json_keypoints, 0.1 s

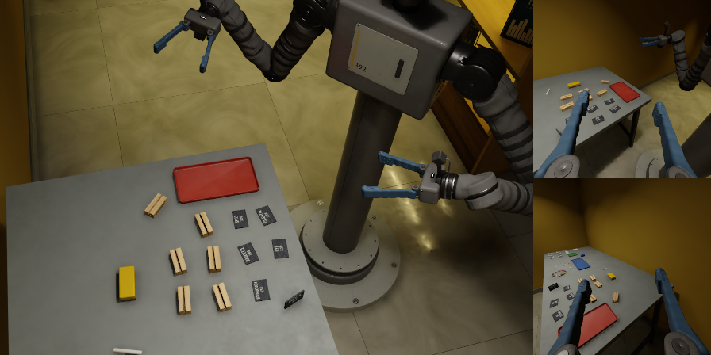R 371 -469 323, 97 19 -11, 21 -97 13, 124. L 390 150 293, 19 -94 -28, -98 -16 -14, 124. Camera 1320 379 1443, -53 -30 -79, -56 83 6
{"right": {"points": [254.5, -492.2, 336.6, 356.5, -399.2, 313.7, 386.4, -538.8, 331.9]}, "left": {"points": [366.9, 262.8, 325.8, 319.2, 138.5, 282.6, 460.0, 160.9, 302.8]}}

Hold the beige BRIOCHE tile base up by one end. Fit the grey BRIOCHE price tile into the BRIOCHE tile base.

{"right": {"points": [306.8, -470.1, 352.0, 397.4, -365.1, 333.3, 443.0, -501.2, 344.2]}, "left": {"points": [366.9, 262.9, 325.8, 319.2, 138.6, 282.7, 460.0, 161.0, 302.8]}}
